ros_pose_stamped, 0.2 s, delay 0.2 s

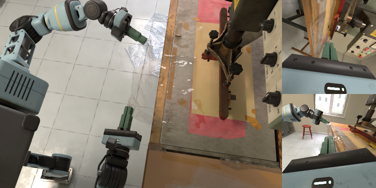R 484 267 847, 5 100 3, 93 -5 37, 2. L 486 550 853, 90 -35 -25, 27 0 96, 2. Camera 590 -26 1599, -9 43 -90, 99 16 -2
right_pose: {position: {x: 0.4839, y: 0.2670, z: 0.8472}, orientation: {x: -0.405, y: -0.567, z: -0.603, w: 0.389}}
right_gripper: {position: 0.0017}
left_pose: {position: {x: 0.4864, y: 0.5502, z: 0.8527}, orientation: {x: 0.631, y: 0.477, z: 0.320, w: 0.521}}
left_gripper: {position: 0.0017}

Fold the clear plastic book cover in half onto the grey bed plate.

right_pose: {position: {x: 0.5316, y: 0.2716, z: 0.8783}, orientation: {x: -0.515, y: -0.487, z: -0.518, w: 0.479}}
right_gripper: {position: 0.0002}
left_pose: {position: {x: 0.5312, y: 0.5545, z: 0.8843}, orientation: {x: 0.643, y: 0.496, z: 0.301, w: 0.501}}
left_gripper: {position: 0.0002}
